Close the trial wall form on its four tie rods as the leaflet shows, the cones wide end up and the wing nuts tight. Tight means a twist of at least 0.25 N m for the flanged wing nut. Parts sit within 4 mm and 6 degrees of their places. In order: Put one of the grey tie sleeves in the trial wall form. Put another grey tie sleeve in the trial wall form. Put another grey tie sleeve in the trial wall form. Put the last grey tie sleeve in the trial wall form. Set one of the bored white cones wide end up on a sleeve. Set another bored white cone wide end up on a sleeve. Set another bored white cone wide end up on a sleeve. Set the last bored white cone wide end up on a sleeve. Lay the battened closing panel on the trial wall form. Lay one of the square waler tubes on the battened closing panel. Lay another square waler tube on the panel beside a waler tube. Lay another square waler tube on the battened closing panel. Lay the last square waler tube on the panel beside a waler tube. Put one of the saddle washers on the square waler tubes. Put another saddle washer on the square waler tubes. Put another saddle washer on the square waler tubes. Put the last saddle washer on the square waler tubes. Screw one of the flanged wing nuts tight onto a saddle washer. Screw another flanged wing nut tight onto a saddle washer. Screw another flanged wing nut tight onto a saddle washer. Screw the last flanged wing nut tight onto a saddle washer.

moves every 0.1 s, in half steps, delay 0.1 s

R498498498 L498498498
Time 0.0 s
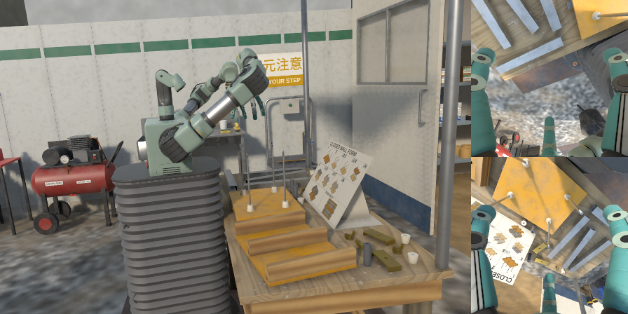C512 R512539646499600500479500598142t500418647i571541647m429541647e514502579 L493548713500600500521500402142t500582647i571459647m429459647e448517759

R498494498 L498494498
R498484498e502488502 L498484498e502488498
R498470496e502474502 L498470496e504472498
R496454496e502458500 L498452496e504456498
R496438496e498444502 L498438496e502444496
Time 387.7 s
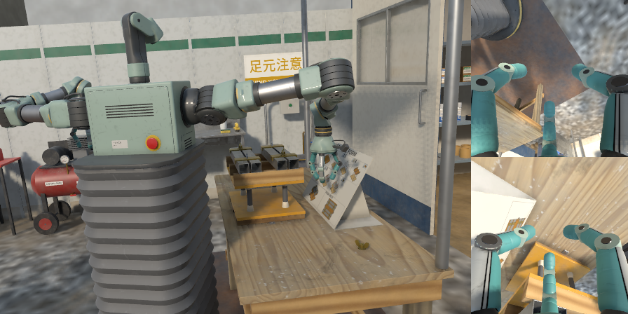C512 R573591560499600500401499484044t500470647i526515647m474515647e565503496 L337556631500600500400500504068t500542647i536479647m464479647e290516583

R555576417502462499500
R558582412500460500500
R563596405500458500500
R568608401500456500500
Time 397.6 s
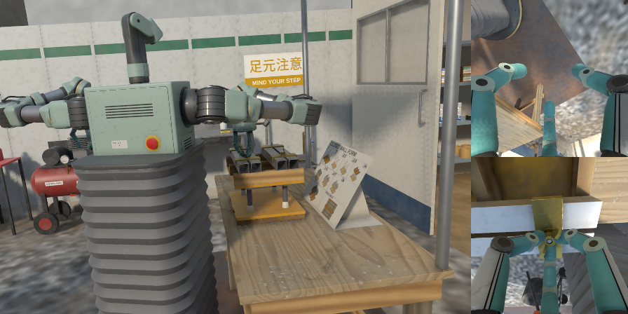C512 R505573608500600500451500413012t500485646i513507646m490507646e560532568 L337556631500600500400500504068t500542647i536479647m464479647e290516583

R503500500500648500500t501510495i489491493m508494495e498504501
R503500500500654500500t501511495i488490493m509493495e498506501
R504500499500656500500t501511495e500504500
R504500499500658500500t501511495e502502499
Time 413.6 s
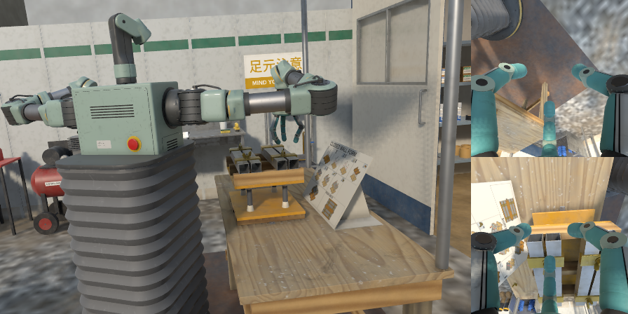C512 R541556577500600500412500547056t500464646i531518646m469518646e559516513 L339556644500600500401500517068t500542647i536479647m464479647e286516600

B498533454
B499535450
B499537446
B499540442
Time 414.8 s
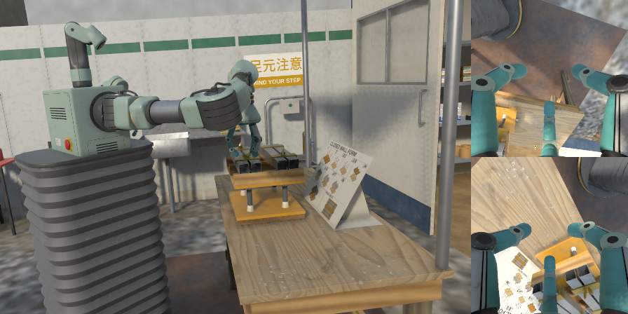C512 R502556530500600500447500585056t500464646i531518646m469518646e489516467 L361556689500600500423500564068t500542647i536479647m464479647e292516676

B499558418
B499559415
B500560413
B500561412
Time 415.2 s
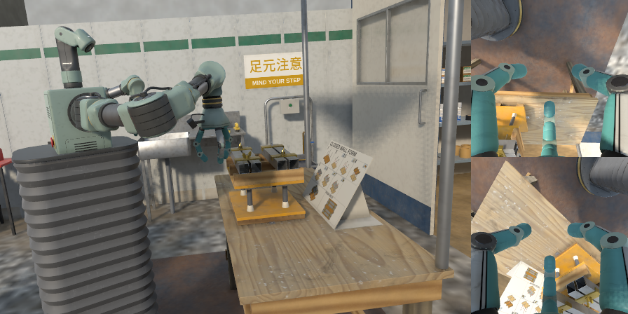C512 R478556517500600500469500595056t500464646i531518646m469518646e450516459 L377556705500600500440500580068t500542647i536479647m464479647e307516708

B499563411
B499564410
B500564408
B500564408
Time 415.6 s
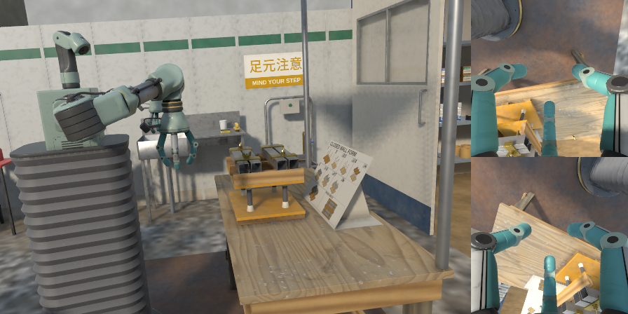C512 R449556510500600500494500600056t500464646i531518646m469518646e408516460 L399556717500600500462500593068t500542647i536479647m464479647e332516737

B500565407
B499565407
B500565406
B500565407
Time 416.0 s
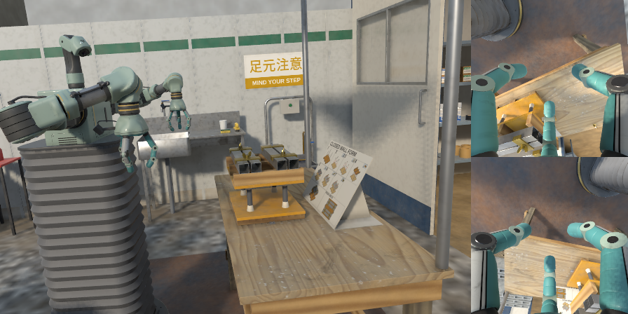C512 R418556510500600500520500598056t500464646i531518646m469518646e365516473 L424556723500600500488500599068t500542647i536479647m464479647e365516760

B500566407
B499565407
B499564408
B500564409
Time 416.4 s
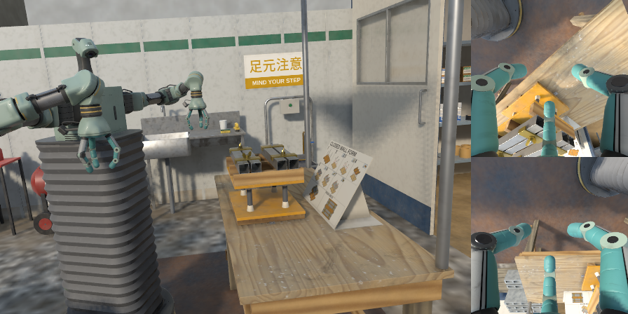C512 R388556519500600500545500589056t500464646i531518646m469518646e327516497 L450556722500600500515500599068t500542647i536479647m464479647e402516774

B500563410
B500562411
B499561413
B499560414
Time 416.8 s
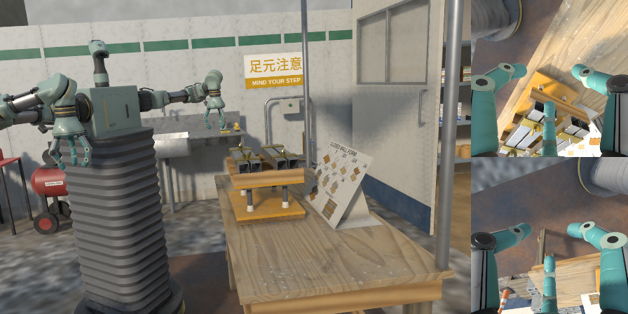C512 R362556534500600500566500575056t500464646i531518646m469518646e298516528 L474556715500600500539500592068t500542647i536479647m464479647e441516777

B499559416
B499557418
B499556421
B499554423
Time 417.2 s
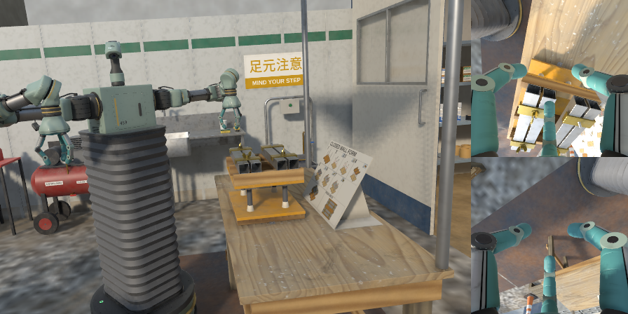C512 R342556554500600500582500557056t500464646i531518646m469518646e278516564 L494556703500600500560500580068t500542647i536479647m464479647e477516771

B499552426
B499550428
B499548431
B499546434
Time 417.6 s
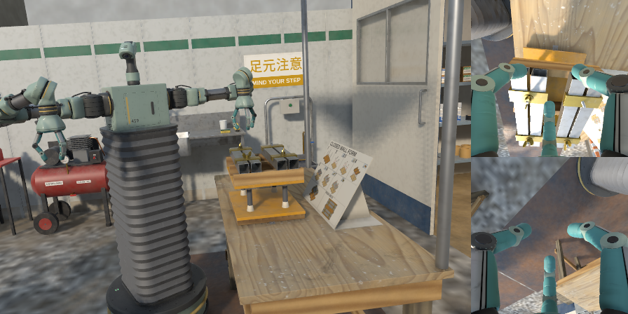C512 R330556574500600500592500539056t500464646i531518646m469518646e269516598 L509556689500600500575500566068t500542647i536479647m464479647e507516759

B499544437
B498541441
B498539444
B498536448
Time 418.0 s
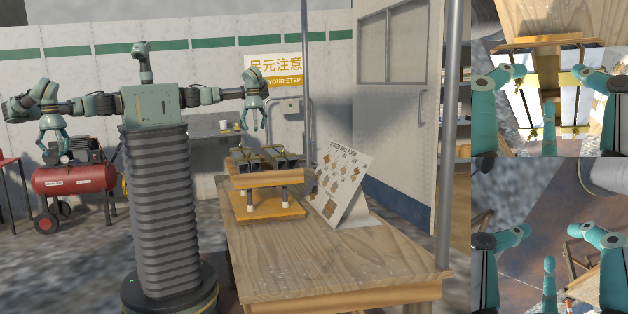C512 R322556594500600500598500522056t500464646i531518646m469518646e266516629 L519556675500600500586500552068t500542647i536479647m464479647e530516743

B499534451
B499531455
B499529459
B498526464
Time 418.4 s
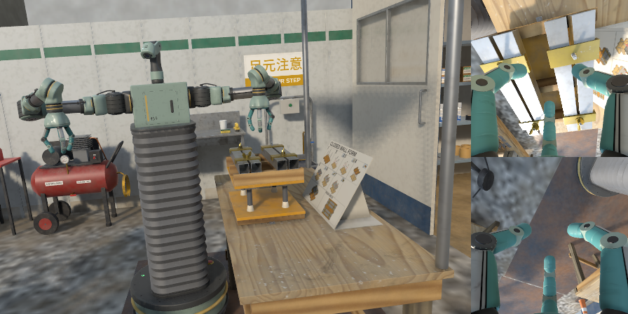C512 R319556609500600500600500508056t500464646i531518646m469518646e268516653 L525556663500600500592500539068t500542647i536479647m464479647e545516729

B498523468
B499520471
B499517475
B499514480
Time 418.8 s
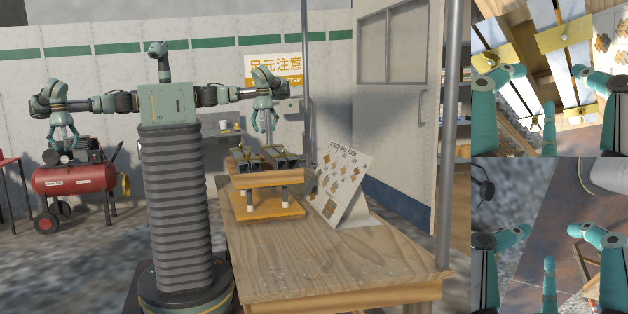C512 R318556620500600500600500499056t500464646i531518646m469518646e272516669 L528556655500600500595500531068t500542647i536479647m464479647e555516718

B499511485
B500508489
B500504493
hold
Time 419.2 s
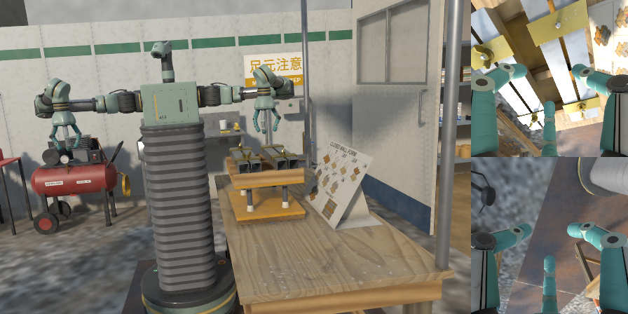C512 R318556625500600500600500495056t500464646i531518646m469518646e274516676 L529556651500600500596500527068t500542647i536479647m464479647e559516712

hold
hold
hold
hold
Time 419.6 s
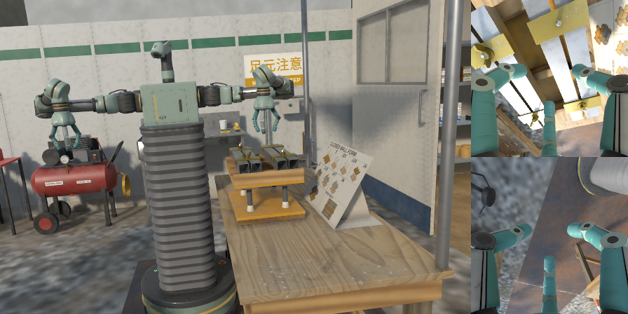C512 R317556625500600500600500495056t500464646i531518646m469518646e274516677 L528556650500600500596500527068t500542647i536479647m464479647e559516711

hold
E509500
E530500
E560500
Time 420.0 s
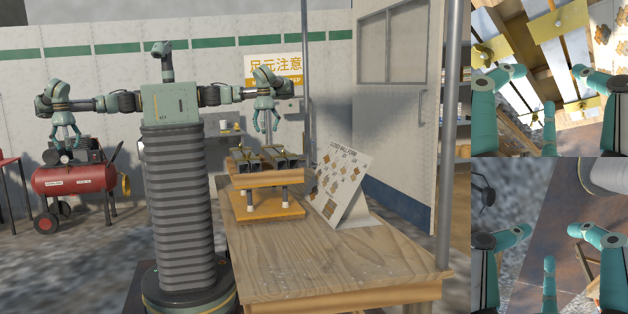C512 R317556625500600500600500495056t500464646i531518646m469518646e274516677 L529556650500600500596500527068t500542647i536479647m464479647e559516711

E594500
E624500
E646500
E658500
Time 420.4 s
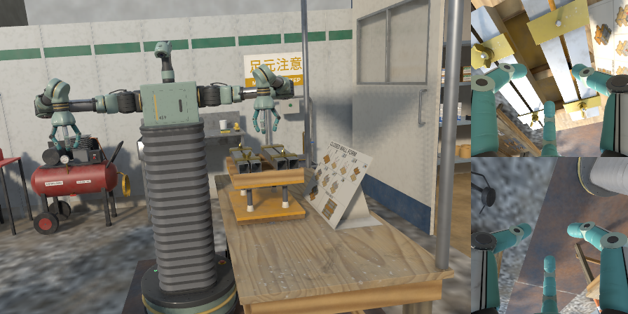C512 R317556625500600500600500495056t500464646i531518646m469518646e274516677 L529556650500600500596500527068t500542647i536479647m464479647e559516711

E658500
E647500
E626500
E596500
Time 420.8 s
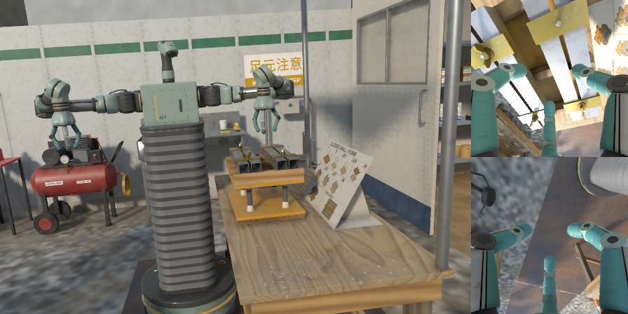C512 R317556625500600500600500495056t500464646i531518646m469518646e274516677 L529556650500600500596500527068t500542647i536479647m464479647e559516711

E560500
hold
hold
hold
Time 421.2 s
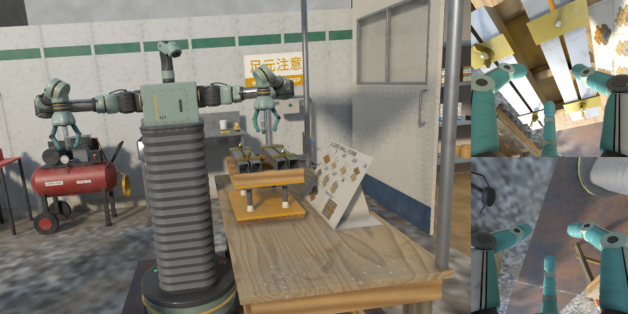C512 R317556625500600500600500495056t500464646i531518646m469518646e274516677 L529556651500600500596500527068t500542647i536479647m464479647e559516711

hold
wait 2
L508498514500498500500t500496500i497502500m503502500
L521498529500496500500t500488500i490506500m510506500
L543504560500484500500t500496499i495503499m505503499
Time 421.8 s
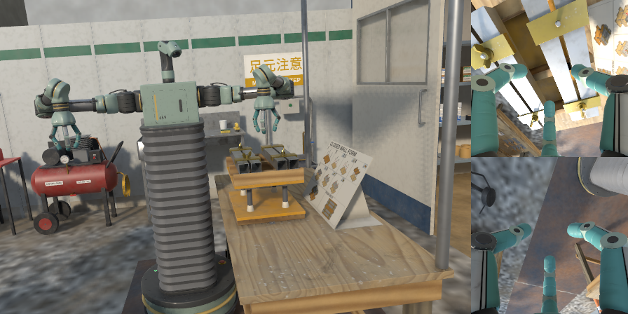C512 R317556625500600500600500495056t500464646i531518646m469518646e274516677 L529556651500600500596500527064t500539647i535480647m465480647e559516712

L564510587500472500500t500489497i485509496m515509496
L583524610500452500500t500496500i496503500m504502500
L594534625500438500500t500493499i492505498m508504498
L598548629500426500500t500501502i502499502m498499502
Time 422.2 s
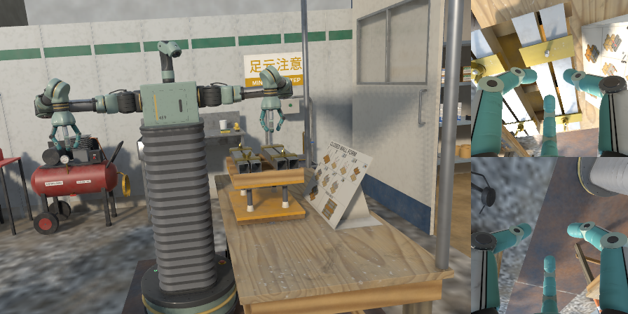C512 R317556625500600500600500495056t500464646i531518646m469518646e274516677 L539558664500600500591500542041t500529646i524486645m476486645e559515726

L597558632500418500500e464504654
L595566629500410500500t500502501
L595572626500404500500
L592578621500402500500
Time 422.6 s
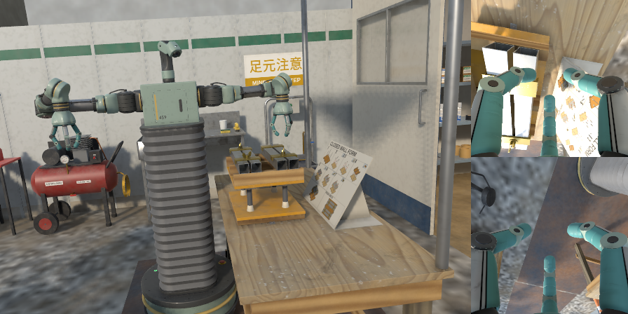C512 R317556625500600500600500495056t500464646i531518646m469518646e274516677 L554567683499600500564501577043t500530647i525486647m475486647e554515751

L589582621502400499500e453530591
L585586616502400499500e455538579
L583586613502402499500e458544566
L575582604500408500500e463550553
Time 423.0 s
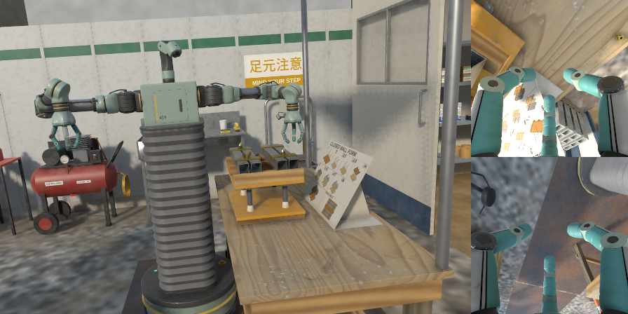C512 R317556625500600500600500495056t500464646i531518646m469518646e274516677 L568581702499600500516500599043t500530647i525486647m475485647e547519767

L570578595499416498500
L568582592500416497500
L572592596502412499500
L575600601502410499500
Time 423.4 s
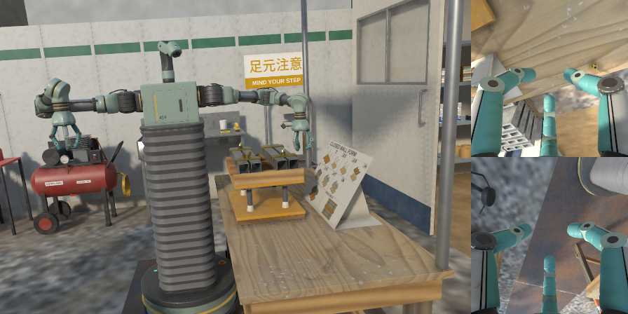C512 R317556625500600500600500495056t500464646i531518646m469518646e274516677 L580594717500600500469500595043t500530647i525486647m475485647e542527775

L578608604500408500500e479570506
L576612605500412500500e485578494
L574616602500418500500e492578481
L569614596502430499500e496576470
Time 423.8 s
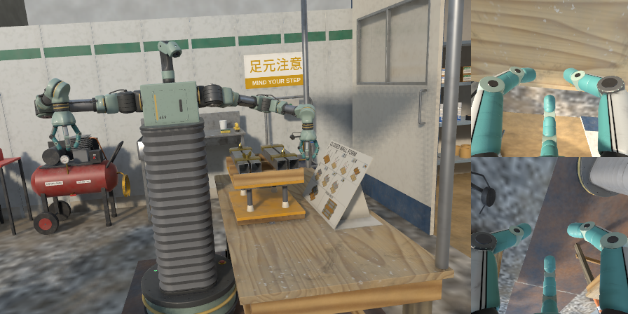C512 R317556625500600500600500495056t500464646i531518646m469518646e274516677 L592610732499600500428500569043t500530647i525486647m475485647e539537776

L562606584502442499500
L547586565502458499500
L533562548502472499500
L518534529
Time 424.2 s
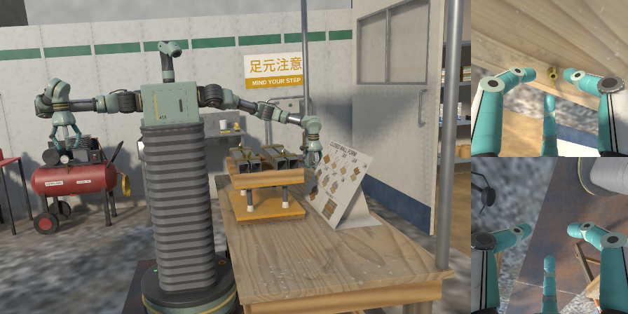C512 R317556625500600500600500495056t500464646i531518646m469518646e274516677 L601627745499600500410499544043t500530647i525486647m475485647e539548770

hold
hold
hold
hold
L498498501499512498500
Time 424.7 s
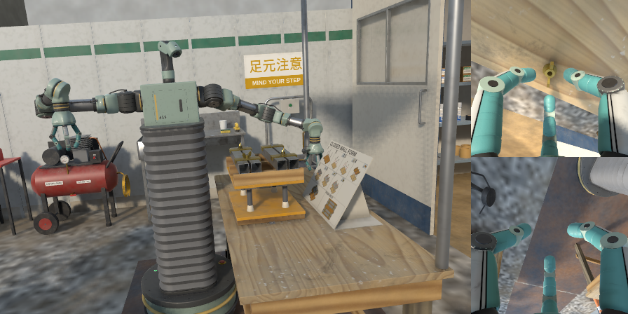C512 R317556625500600500600500495056t500464646i531518646m469518646e274516677 L603630747500600500408500540043t500530647i525486647m475485647e540550768

L500500503499528498500
L500502503499554498500
L501504504500574500500
L501504504500588500500
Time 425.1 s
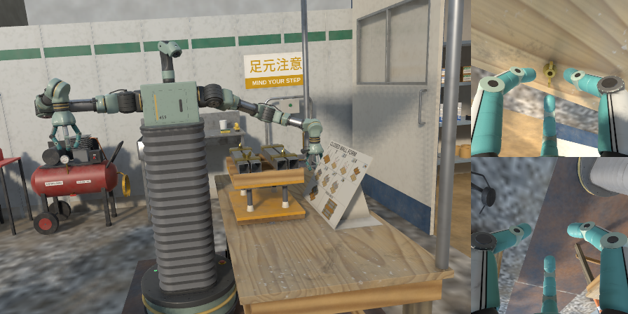C512 R317556625500600500600500495056t500464646i531518646m469518646e274516677 L603630747500600500414500550043t500530647i525486647m475485647e539550768

L501508504500588500500
L501520504500572500500
L500534503500550500500
L500540503e499530480
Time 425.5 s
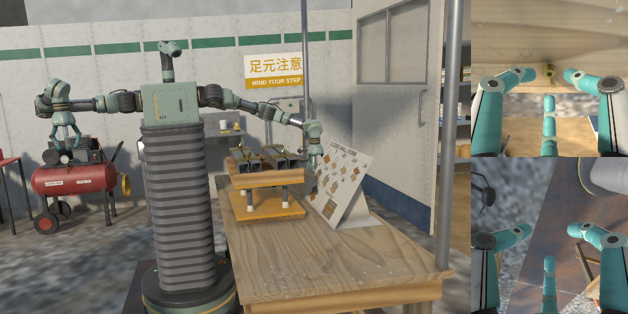C512 R317556625500600500600500495056t500464646i531518646m469518646e274516677 L604632748500600500444500583043t500530647i525486647m475485647e541548767

L498540501t500496500i496502500m504502500
L498528501t500495500i495503500
Lt500495500i495503500m505503500
Lt500495500i495503500m505503500
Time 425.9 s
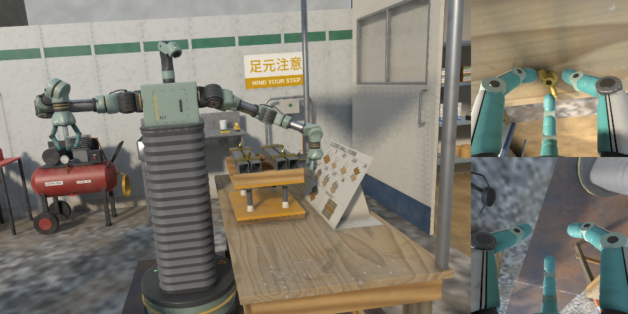C512 R317556625500600500600500495056t500464646i531518646m469518646e274516677 L604638748500600500454500589037t500527647i523487647m477487647e541552764

Lt500495500i495503500m505503500
Lt500495500i495503500m505503500
Lt500495500i495503500m505503500
Lt500495500i495503500m505503500
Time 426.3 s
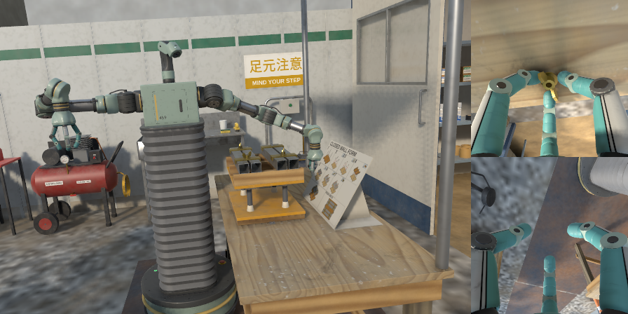C512 R317556625500600500600500495056t500464646i531518646m469518646e274516677 L604639748500600500454500589024t500521647i517490647m483490647e541553764

Lt500495500i495503500m505503500
Lt500495500i494503500m505503500
Lt500500499i499500499m505503499
Lt500497498i496503497m504502498
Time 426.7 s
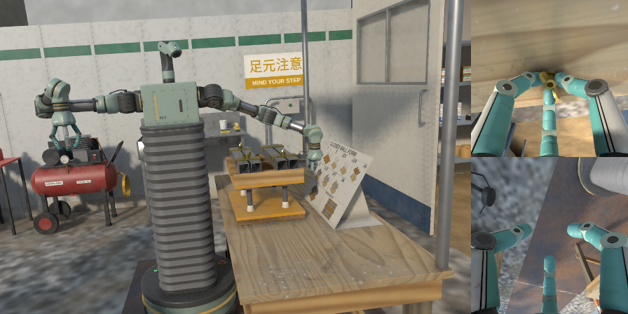C512 R317556625500600500600500495056t500464646i531518646m469518646e274516677 L604639748500600500454500589015t500516647i513492648m487492648e541553764

Lt500492496i491507494m508505495
Lt500490496i488508494m510506494
Li489507494
Lm509505495
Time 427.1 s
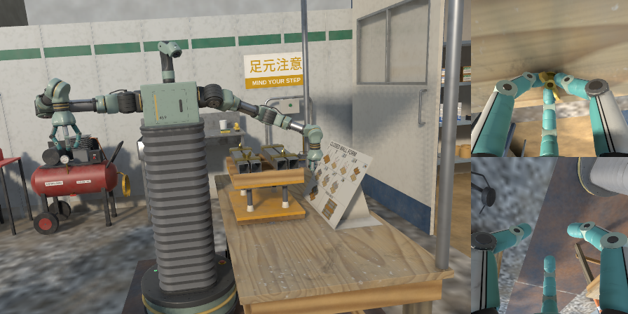C512 R317556625500600500600500495056t500464646i531518646m469518646e274516677 L604639748500600500454500589012t500516647i512493647m489494647e541553764

hold
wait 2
L497480500500504500500
L495460497500508500500
L485422484499522498500
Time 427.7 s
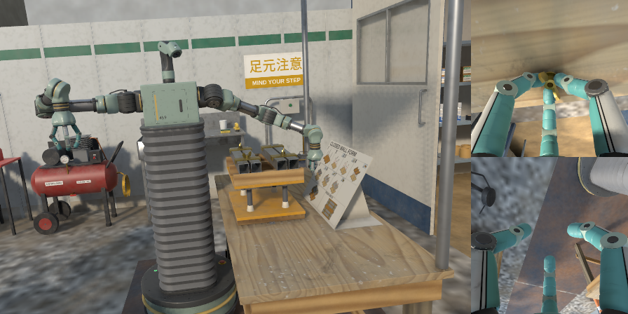C512 R317556625500600500600500495056t500464646i531518646m469518646e274516677 L604639748500600500454500589012t500515647i512493647m489494647e541553764

L474390470497538500500i490508494
L456366451498560501500e493408559
L442354434498580501500e493404552
L428356416500596500500t500490496i488510493m511507494
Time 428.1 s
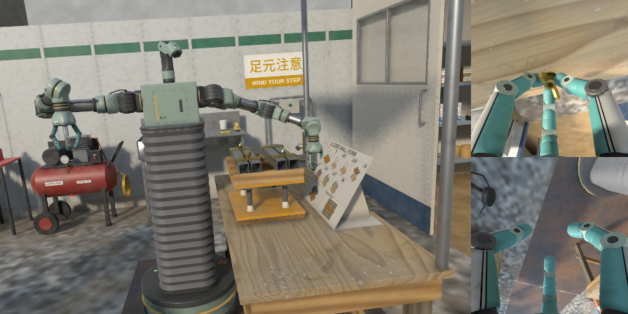C512 R317556625500600500600500495056t500464646i531518646m469518646e274516677 L601625744500600499469501595012t500515647i512493647m489494647e540543772

L419362408500606500500t500489495i487510492m512507493
L414372402500610500500t500488494i486511491m513508492
L416384404500610503500e512422498
L422402411500602503500
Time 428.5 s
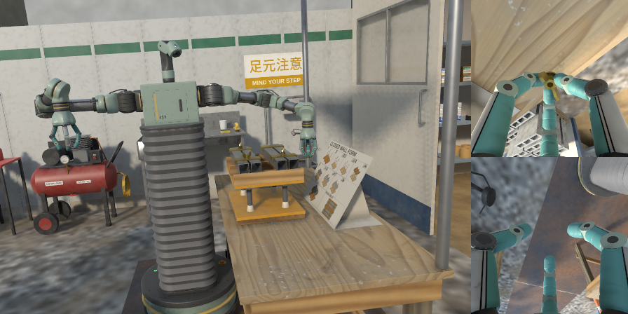C512 R317556625500600500600500495056t500464646i531518646m469518646e274516677 L589603731500600500522500598012t500515647i512493647m489494647e539528777

L431418422500590503500
L439432433498578501500
L443438438498572501500
L442440434498574501500
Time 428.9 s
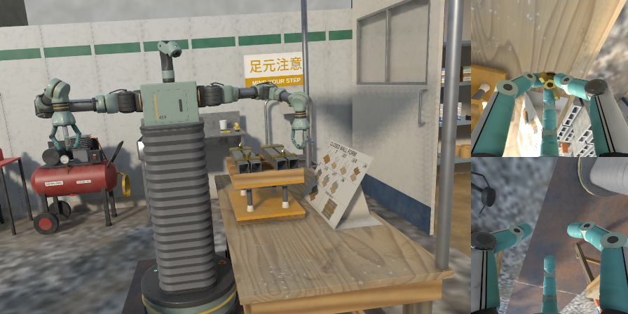C512 R317556625500600500600500495056t500464646i531518646m469518646e274516677 L578590717499600500567500574012t500515646i512493647m489494647e541518776

L437436427500580500500t500490496i488510493m511506494e523466464
L430432418501588502500t500492497i490509494m509505495e528472458
L422428409501594502500
L413424398501602502500t500491496
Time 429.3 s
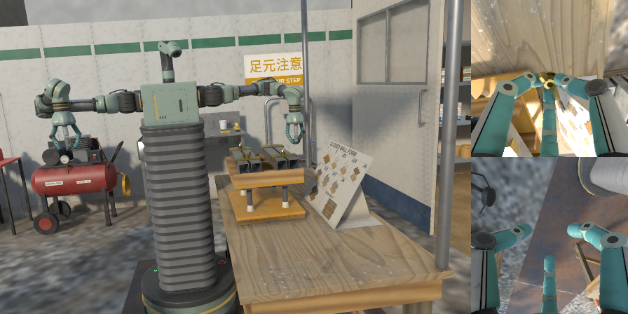C512 R317556625500600500600500495056t500464646i531518646m469518646e274516677 L569580706499600500592501540012t500516647i512493647m489494647e544513771

L403422388498606501500
L397426380498606501500t500489495i488510493m510507494
L392432377498602501500t500488495i487510492m512507493
L395448381501590502500t500488494i486511491m512508492
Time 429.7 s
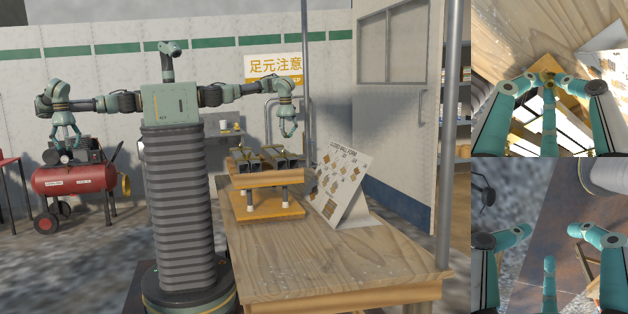C512 R317556625500600500600500495056t500464646i531518646m469518646e274516677 L555569689499600501599501486012t500516647i512493647m489494647e551509759

L403468391501576502500
L424492415501554502500
L444508440498536501500
L468512467t500490495i488510492m510506494
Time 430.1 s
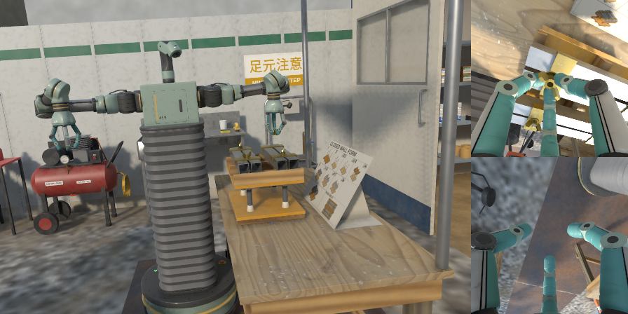C512 R317556625500600500600500495056t500464646i531518646m469518646e274516677 L540563671499600502583502445012t500515647i512493647m489494646e558512738

Lt500491496i490509494m508505495
hold
hold
Lm508505496
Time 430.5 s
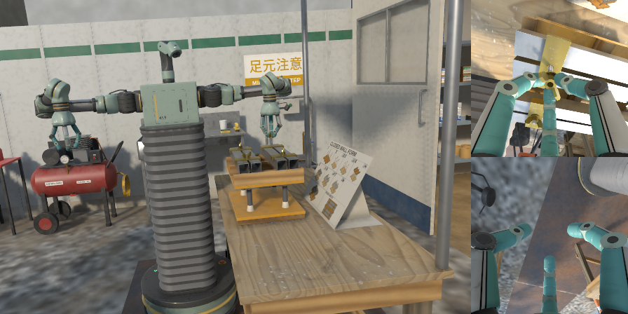C512 R317556625500600500600500495056t500464646i531518646m469518646e274516677 L536564667499600501578502438012t500516647i512493647m489494646e559513732

hold
L501500502
L500510503502500499500
L500524503500500497500
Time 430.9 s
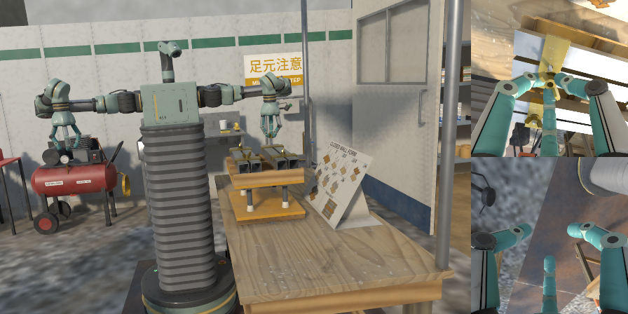C512 R317556625500600500600500495056t500464646i531518646m469518646e274516677 L536564667499600501578502438012t500516647i512493647m489494647e559514732

L500530503
L498530501
L500524503
L500518503
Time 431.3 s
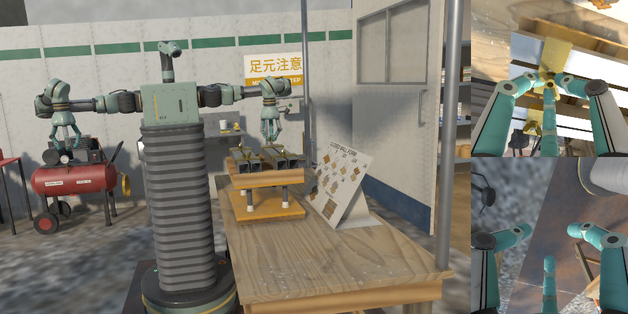C512 R317556625500600500600500495056t500464646i531518646m469518646e274516677 L536569667500600502578501438012t500516647i512493647m489494647e559514732

L500510503
hold
hold
hold
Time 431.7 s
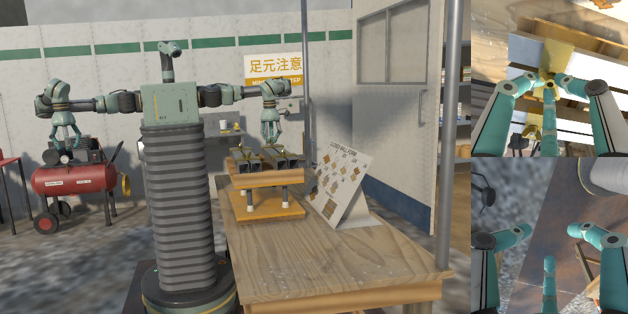C512 R317556625500600500600500495056t500464646i531518646m469518646e274516677 L536571667500600502578501438012t500516647i512493647m489494647e559514732

L498502501
L498506501
L500510503
L500510503502508499500m507505496
L500508503502548499500
